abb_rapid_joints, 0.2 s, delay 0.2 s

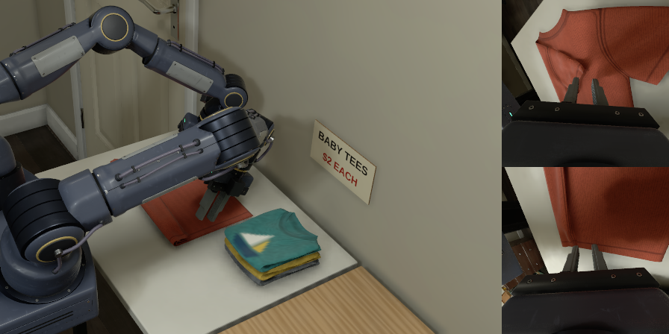R joints 3 73 27 67 -35 83 -52, 472 -65 44, -50 1 -86, 86 -2 -50, 24. L joints -2 76 14 53 -37 91 -88, 525 131 41, -46 21 -86, 77 -39 -51, 24. Torso joints 538. Base. Camera -245 -1150 1152, 49 64 -60, 82 -57 6
T_ROB_R: MoveAbsJ [3.3,73.2,27.2,67.1,-35.4,83.1,-52.3], vmax, fine, tool0;
T_ROB_R: g_MoveTo 24.1;
T_ROB_L: MoveAbsJ [-2.3,76.3,14.3,52.9,-37.3,90.7,-88.2], vmax, fine, tool0;
T_ROB_L: g_MoveTo 24.1;
Set_torso [538.2];
Set_base [0.0,0.0,0.0];

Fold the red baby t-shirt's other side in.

T_ROB_R: MoveAbsJ [3.3,72.1,28.4,66.8,-37.4,82.1,-51.8], vmax, fine, tool0;
T_ROB_R: g_MoveTo 29.1;
T_ROB_L: MoveAbsJ [-2.1,74.8,14.9,52.7,-37.8,88.8,-89.6], vmax, fine, tool0;
T_ROB_L: g_MoveTo 29.1;
Set_torso [537.0];
Set_base [0.2,0.0,0.0];
